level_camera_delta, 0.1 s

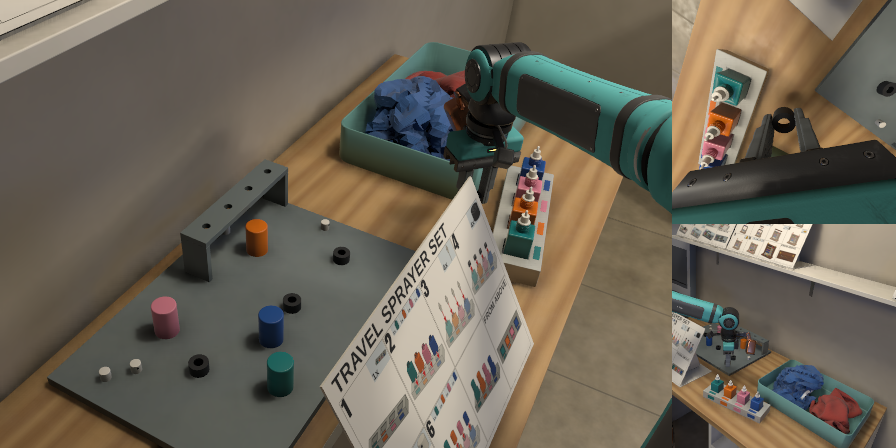R 259 688 930, -1 100 0, -94 -1 -33, 28. Base. Camera 824, 3 63 78, 100 -5 0

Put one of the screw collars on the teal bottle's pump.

R562477490500472500493 B500500500
